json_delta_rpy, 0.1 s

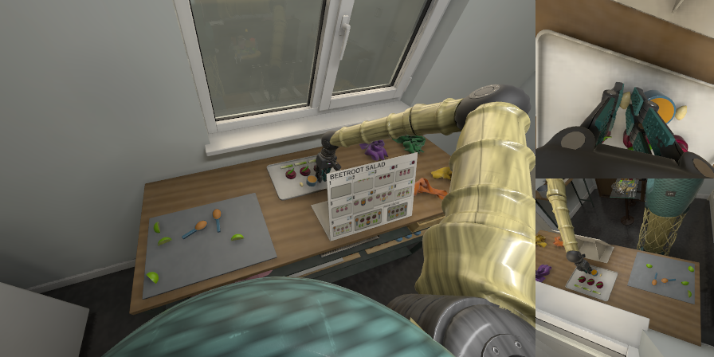R 746 -474 40, -1 0 -100, -4 100 0, 16. Base. Head -15 48. Camera 127 -22 821, 65 -17 -74, -26 -97 0

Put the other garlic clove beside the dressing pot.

{"arm": {"position": {"x": 0.4, "y": 0.1, "z": -3.5}, "grip": 0.11}}
